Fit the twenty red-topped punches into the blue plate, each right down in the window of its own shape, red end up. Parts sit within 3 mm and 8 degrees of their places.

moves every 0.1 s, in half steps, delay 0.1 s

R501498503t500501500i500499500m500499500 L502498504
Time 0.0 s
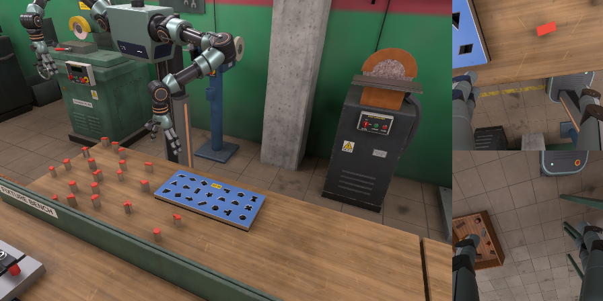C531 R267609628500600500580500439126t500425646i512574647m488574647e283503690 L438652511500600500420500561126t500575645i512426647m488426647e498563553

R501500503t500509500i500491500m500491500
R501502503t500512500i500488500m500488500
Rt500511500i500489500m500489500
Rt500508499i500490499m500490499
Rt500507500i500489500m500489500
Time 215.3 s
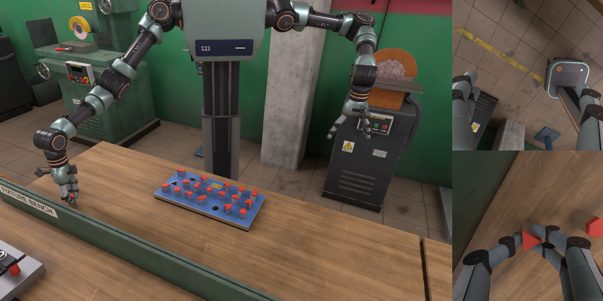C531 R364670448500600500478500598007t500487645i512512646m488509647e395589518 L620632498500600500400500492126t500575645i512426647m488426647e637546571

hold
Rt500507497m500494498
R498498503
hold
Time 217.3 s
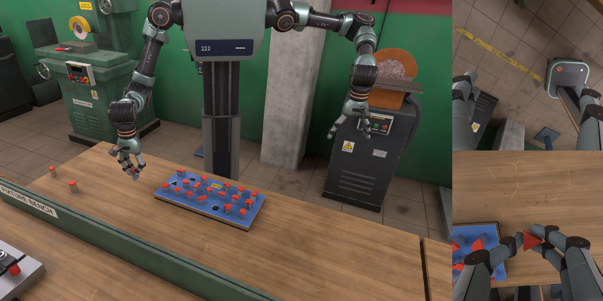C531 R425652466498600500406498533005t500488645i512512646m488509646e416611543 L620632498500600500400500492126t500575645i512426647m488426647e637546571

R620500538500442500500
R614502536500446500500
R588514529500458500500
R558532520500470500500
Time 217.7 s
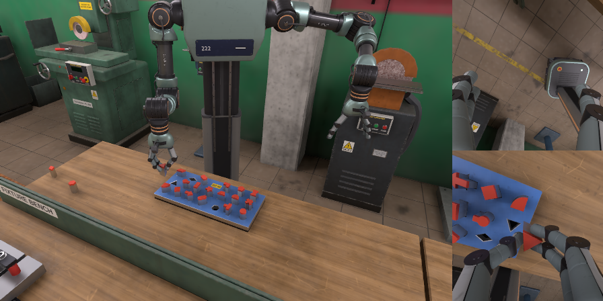C531 R448653473497600499400497497005t500488645i512512646m488509646e444615550 L621632498500600500400500492126t500575645i512426647m488426647e637546571

R527538510500484500500
R507532504
R497518501
hold
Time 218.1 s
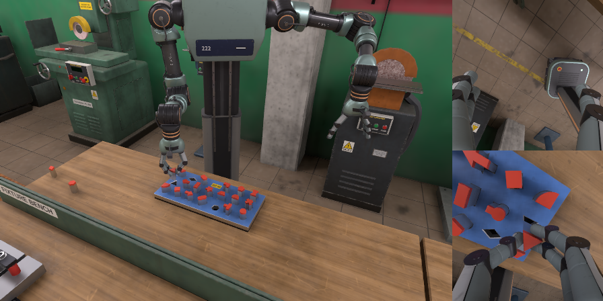C531 R452660474497600499401497490005t500488645i512512646m488509646e449615553 L620632498500600500400500492126t500575645i512426647m488426647e637546571

hold
hold
R498500503
R498504503
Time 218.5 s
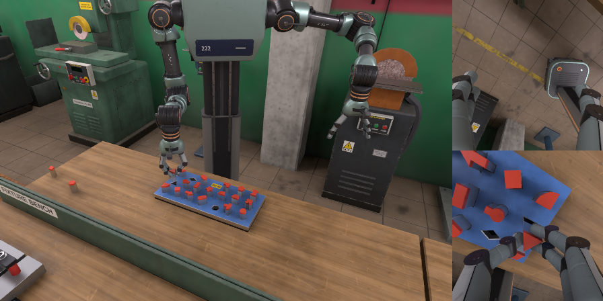C531 R452660474497600499401497490005t500488645i512512646m488509646e449615553 L621632498500600500400500492126t500575645i512426647m488426647e637546571

R497508501
R497510501497500501500
R497510501
R498510503
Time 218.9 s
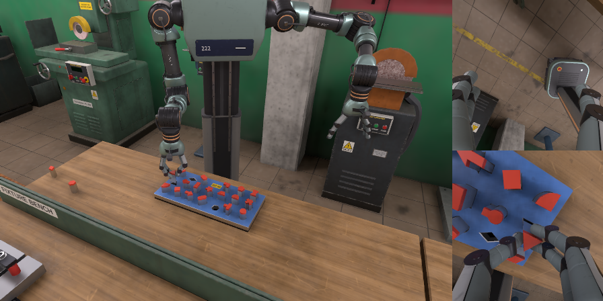C531 R452662474497600498401497490005t500488645i512512646m488509646e449615554 L620632498500600500400500492126t500575645i512426647m488426647e637546571

R499510502
R499512502
R499512502
R496514502
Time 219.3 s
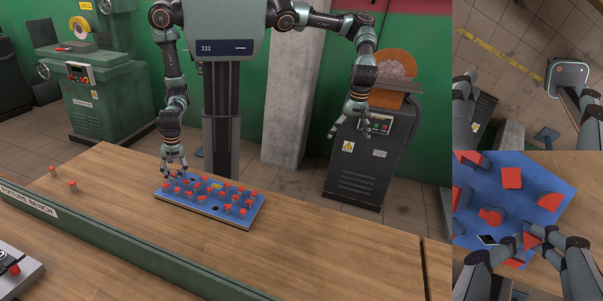C531 R452665474497600498401497490005t500488645i512512646m488509646e448615554 L621632498500600500400500492126t500575645i512426647m488426647e637546571

R498514503
R499512502
R499506502
R497502501
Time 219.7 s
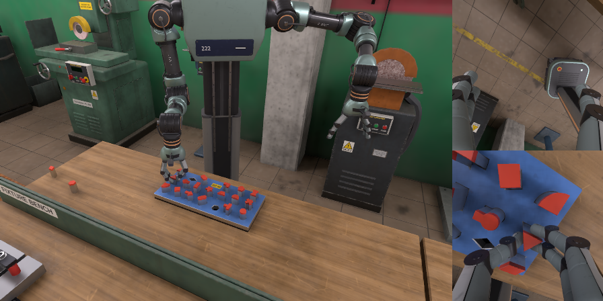C531 R452668474497600498401497490005t500488645i512512646m488509646e448615555 L620632498500600500400500492126t500575645i512426647m488426647e637546571

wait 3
Rt500505498i500495498m500497499
Rt500499500i500499500m500499500
Rt500498500i500502500m500501500
Rt500497500i500503500m500503500
Rt500497500i500504500m500504500
Rm500504500
Ri500503500m500503500
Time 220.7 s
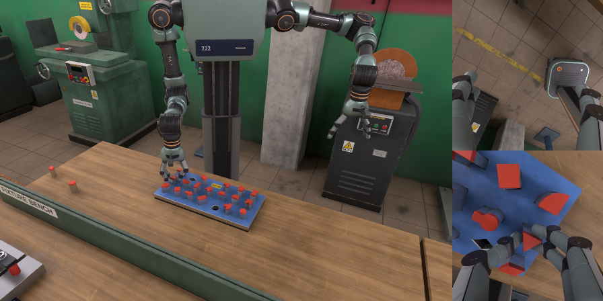C531 R452668474497600498401497490012t500484646i512515647m488512646e448615554 L620632498500600500400500492126t500575645i512426647m488426647e637546571

Ri500501500m500502500
R498494503501500498500i500499500m500501500
R498486503503500495500i500499500m500502500
R497472501503502495500
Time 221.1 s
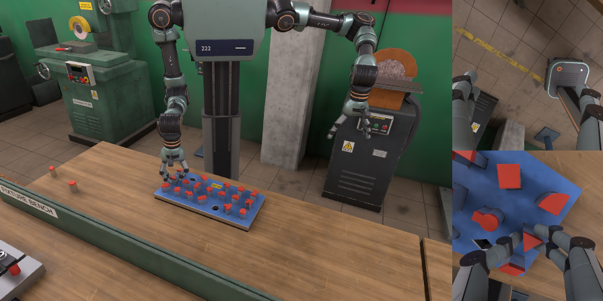C531 R452668474497600498401497490014t500484646i512516647m488514646e448615554 L621632498500600500400500492126t500575645i512426647m488426647e637546571

R497456501502502497500
R499452502
R499462502
R499478502
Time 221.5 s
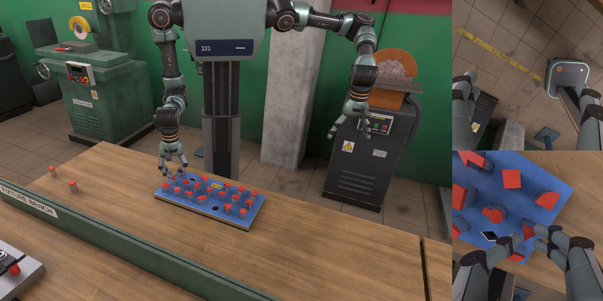C531 R452660474500600500400500491015t500484646i512516647m488515646e447615553 L620632498500600500400500492126t500575645i512426647m488426647e637546571

hold
hold
hold
hold
hold
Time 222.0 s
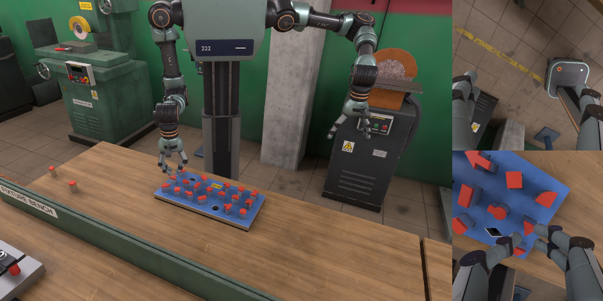C531 R452658474500600500400500491015t500484646i512516647m488515646e447615552 L621632498500600500400500492126t500575645i512426647m488426647e637546571

R497500501
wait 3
B500501499
B501502497
B501503496
hold
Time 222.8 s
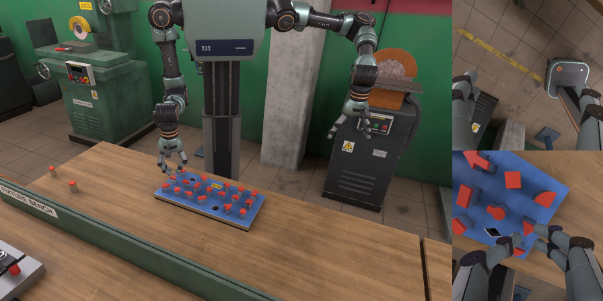C531 R452658474500600500400500491015t500484646i512516647m488515646e447615552 L620632497500600500400500492126t500575645i512426647m488426647e637546570

hold
hold
hold
hold
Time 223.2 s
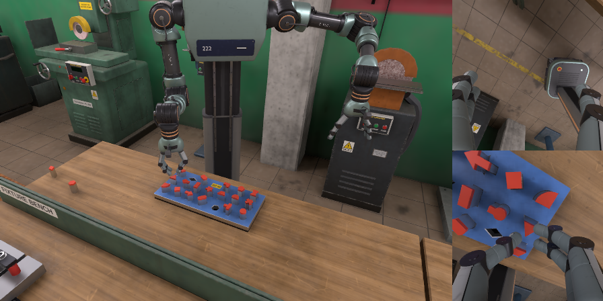C531 R452658474500600500400500491015t500484646i512516647m488515646e448615552 L621632497500600500400500493126t500575645i512426647m488426647e638546570

hold
hold
R489498503t500497500i500502500m500503500
R473498505t500495500i500505500m500505500
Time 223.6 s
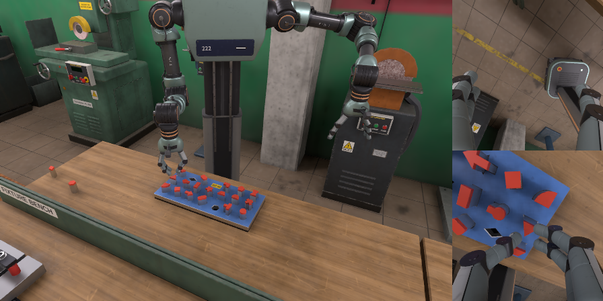C531 R452658474500600500400500491015t500483646i512516647m488515646e448615552 L621632497500600500400500493126t500575645i512426647m488426647e638546570

R440500509
R411500515i500503500
R384500519
R377498520
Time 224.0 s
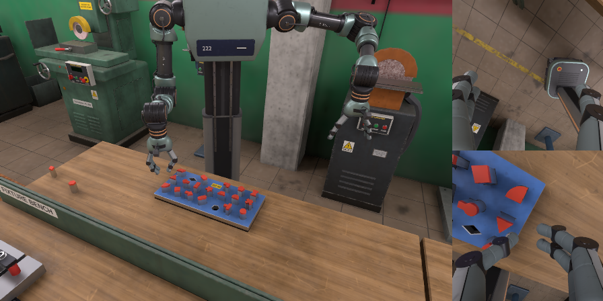C531 R436658476500600500400500491024t500479646i512520647m488520647e427614554 L621632497500600500400500493126t500575645i512426647m488426647e638546570

R372498519
R378498518
R377500520
R380498519
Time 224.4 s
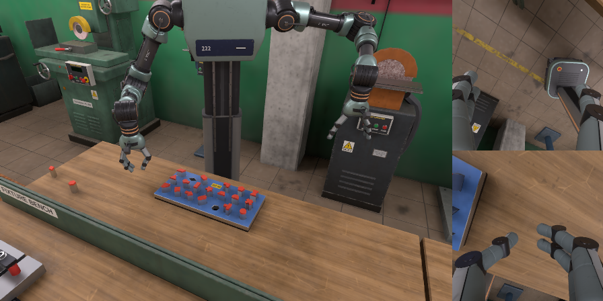C531 R410658480500600500400500491024t500479646i512520647m488520647e395602558 L620632497500600500400500493126t500575645i512426647m488426647e638546570

R375498518
R377498520
R374498520
R377498520
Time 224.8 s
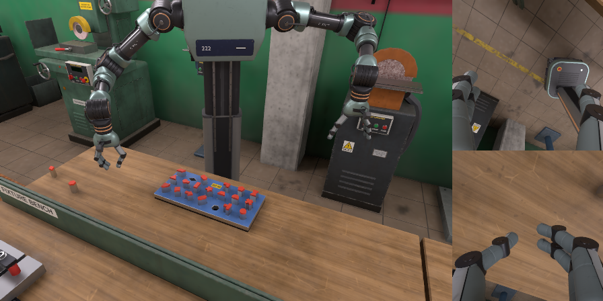C531 R385658484500600500400500491025t500479646i512520647m488520647e373580559 L620632497500600500400500493126t500575645i512426647m488426647e638546570

R378498518
R375498518
R377498520
R380498519
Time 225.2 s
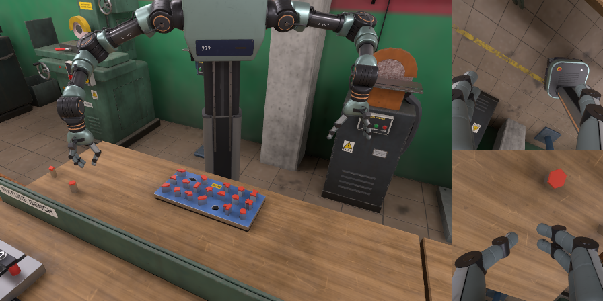C531 R359658487500600500400500491025t500479646i512520647m488520647e364563557 L620632497500600500400500493126t500575645i512426647m488426647e638546570

R378498518
R380498519
R384498519
R397500518
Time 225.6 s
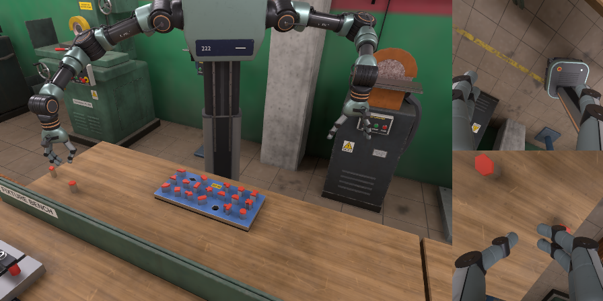C531 R334658490500600500400500492025t500479646i512520647m488520647e365564555 L620632497500600500400500493126t500575645i512426647m488426647e638546570

R430508513
R461514509
R485510505
hold
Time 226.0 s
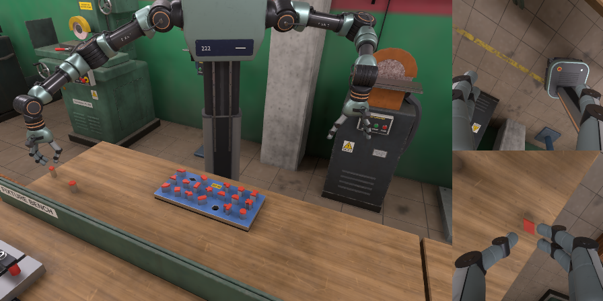C531 R324660492501600500400501492025t500479646i512520647m488520647e367569551 L620632497500600500400500493126t500575645i512426647m488426647e638546570

hold
hold
hold
hold
R503498502
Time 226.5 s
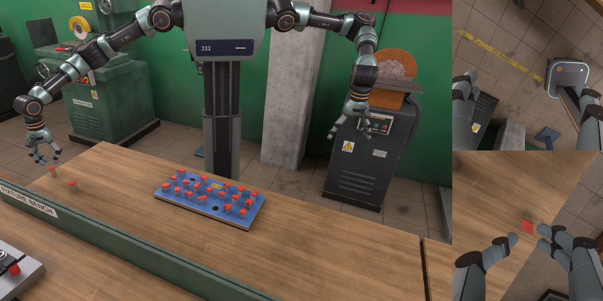C531 R324660492500600500400500491025t500479646i512520647m488520647e368570551 L620632497500600500400500493126t500575645i512426647m488426647e638546570

hold
hold
hold
R499504502500502500500
R499516502
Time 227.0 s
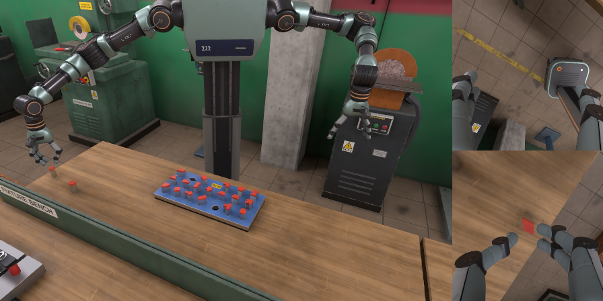C531 R324660492500600500400500491025t500479646i512520647m488520647e368570551 L620632497500600500400500493126t500575645i512426647m488426647e638546570

R501532503
R501542503t500505500i500496500m500496500
R502538501i500495500m500495500
R502524501t500505500i500495500
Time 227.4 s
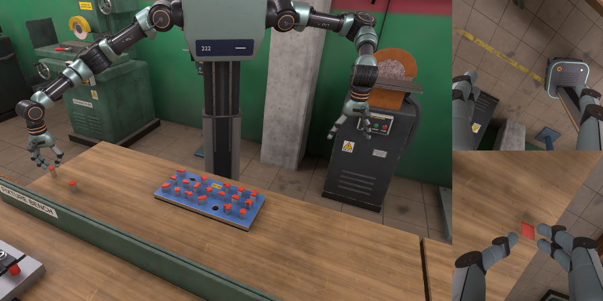C531 R324666492500600500400500492023t500479646i512520647m488520647e371575548 L620632497500600500400500493126t500575645i512426647m488426647e638546570

R499510502500500500500t500505500i500495500m500495500
R501502503t500505500i500495500m500495500
Rt500501500i500500499m500498500
Rt500504498i500497499m500497499
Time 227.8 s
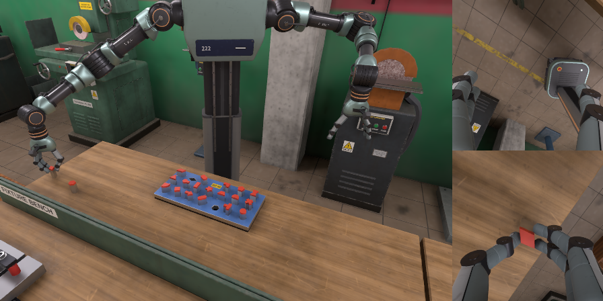C531 R324669492500600500400500492014t500484646i512515647m488515647e373578545 L620632497500600500400500493126t500575645i512426647m488426647e638546570

Rt500508496i500493497m500494497
Rt500512495i500491497m500492497
hold
Ri500491497m500492497
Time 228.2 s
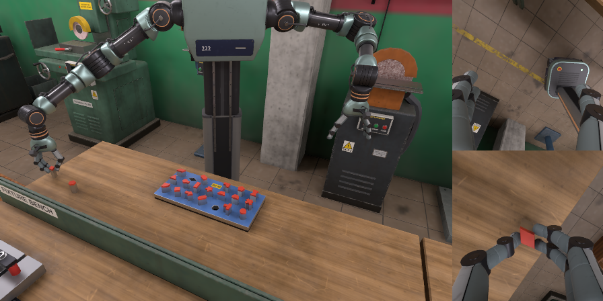C531 R324669492500600500400500492012t500485645i512515647m488514646e373578546 L620632497500600500400500493126t500575645i512426647m488426647e638546570

hold
hold
R499484502500492500500
R499464502500482500500
R499434502500476500500
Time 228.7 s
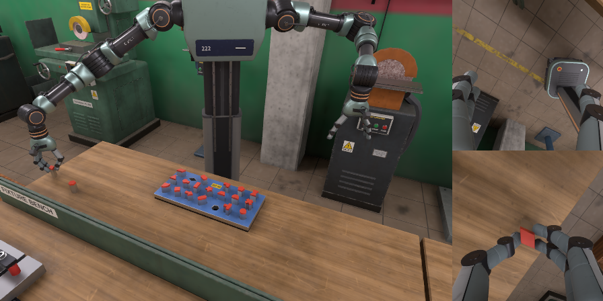C531 R324667492500600501401500487012t500485645i512515647m488514646e371576547 L620632497500600500400500493126t500575645i512426647m488426647e638546570

R501416503500476500500
R501424503498484499500
R503446502
R503474502
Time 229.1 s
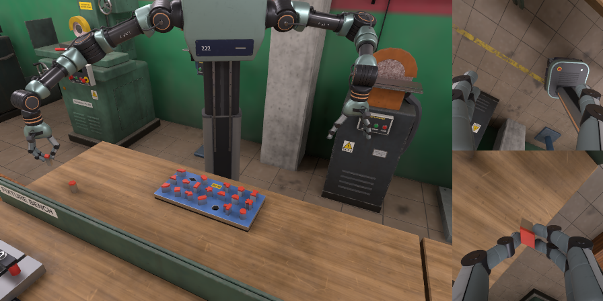C531 R324653492500600500403500475012t500485645i512515647m488514646e364562553 L620632497500600500400500493126t500575645i512426647m488426647e638546570

R500488500500500500500
hold
hold
hold
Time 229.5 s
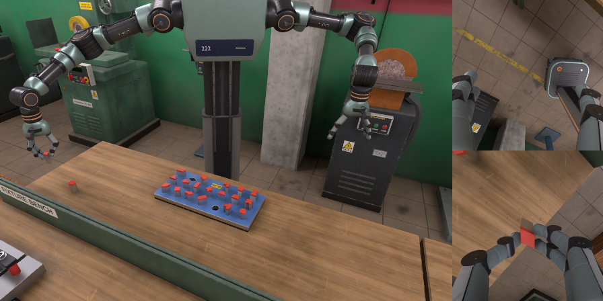C531 R324652492500600500403500475012t500485645i512515647m488514646e363560553 L620632497500600500400500493126t500575645i512426647m488426647e638546570

hold
hold
R502496504
hold
hold
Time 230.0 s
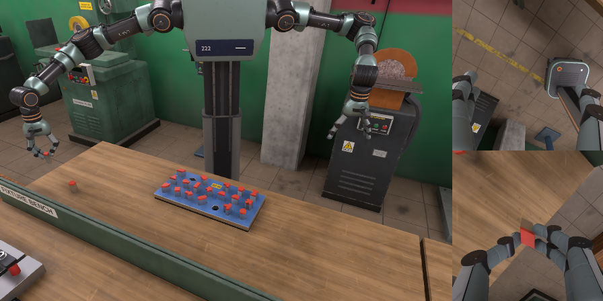C531 R324652492500600500403500475012t500485645i512515647m488514646e363560553 L620632497500600500400500493126t500575645i512426647m488426647e638546570

hold
B496503504
B486509514
B474517525
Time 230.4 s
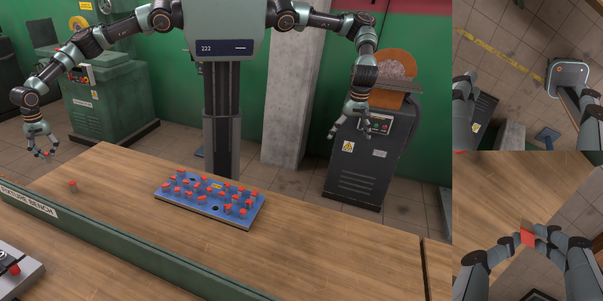C531 R325652492500600500403500475012t500485645i512515647m488514646e364560553 L621632497500600500400500492126t500575645i512426647m488426647e638546571

B467521531
B471519527
B483511516
hold
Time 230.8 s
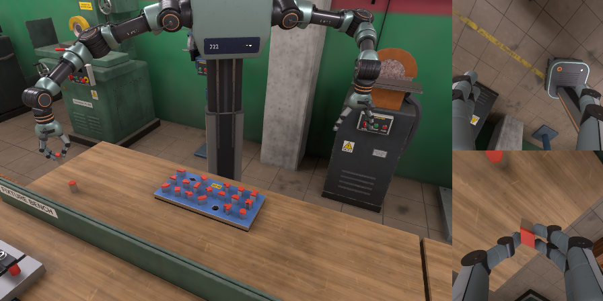C531 R340650493500600500406500467012t500485645i512515647m488514646e373559555 L635632522500600500401500484126t500575645i512426647m488426647e645546596

hold
hold
hold
hold
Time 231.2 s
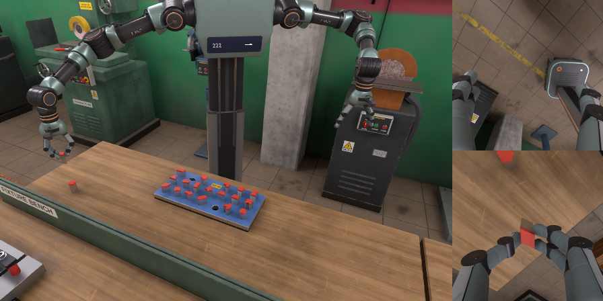C531 R339653489501600501406501467012t500485645i512515647m488514646e373560555 L633632520500600501401500484126t500575645i512426647m488426647e645546595

hold
hold
hold
hold
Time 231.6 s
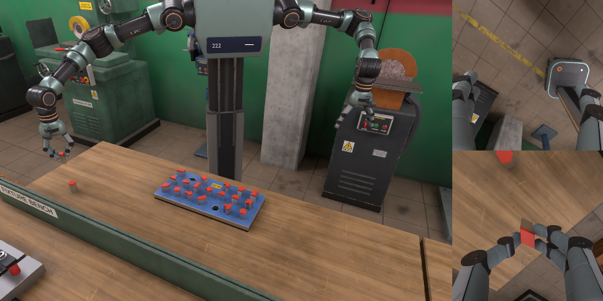C531 R340651492500600500406500467012t500485645i512515647m488514646e373559555 L634632522500600500401500484126t500575645i512426647m488426647e645546595

hold
R508500498
R529496499500498500500
R563494494499496502500
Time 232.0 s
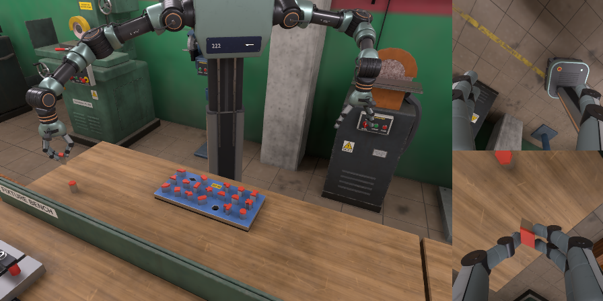C531 R341652490500600500406501467012t500485645i512515647m488514646e373558555 L634632521500600500401500484126t500575645i512426647m488426647e645546595

R595494488499494502500
R619496483500492500500
R628498481499492497500
R629498482499492497500
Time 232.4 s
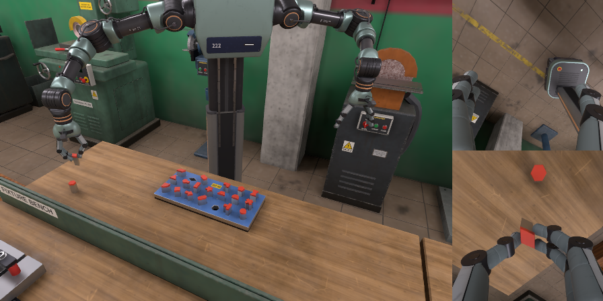C531 R360652487499600500407500462012t500485645i512515647m488514646e371554556 L634632522500600500401500484126t500575645i512426647m488426647e645546595

R628498484498492499500
R626498487500492500500
R631498487500492500500
R631496487498492499500
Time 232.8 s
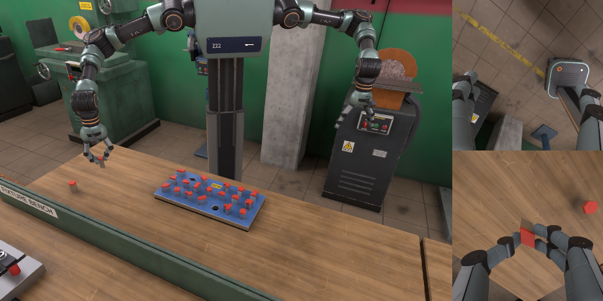C531 R387652484500600500410500457012t500485645i512515647m488514646e377570558 L634632521500600500401500484126t500575645i512426647m488426647e645546595

R632496489498492499500
R631498490500492500500
R632498493500492500500
R635498495500492500500
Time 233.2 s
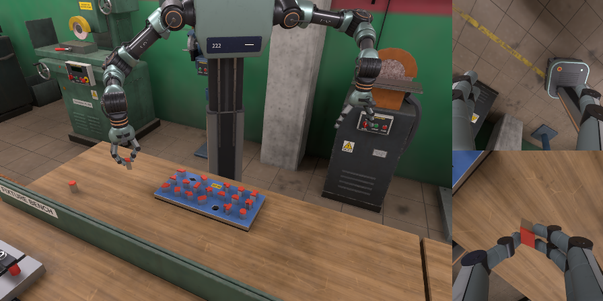C531 R414652481500600500412499452012t500485645i512515647m488514646e395594558 L634632521500600500401500484126t500575645i512426647m488426647e645546595

R633498496500492500500
R637500496498492499500
R636500498498492499500
R637500501500492500500
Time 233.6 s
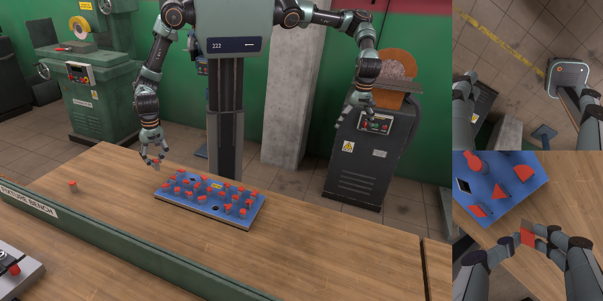C531 R441652480500600499415499447012t500485645i512515647m488514646e426611556 L634632521500600500401500484126t500575645i512426647m488426647e645546595

R631504502500494500500
R599524503500494500500
R566542504
R531542503
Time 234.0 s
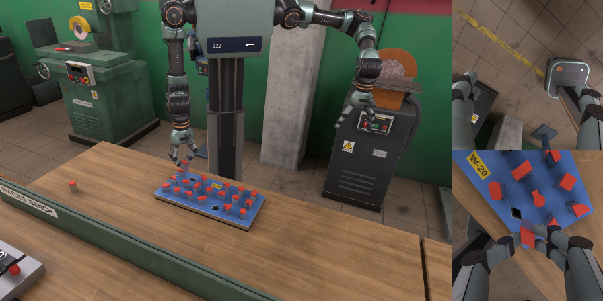C531 R466655480500600499418499443012t500485645i512515647m488514646e455615557 L635632521500600500401500484126t500575645i512426647m488426647e645546595

R508530503
R496516502
hold
hold
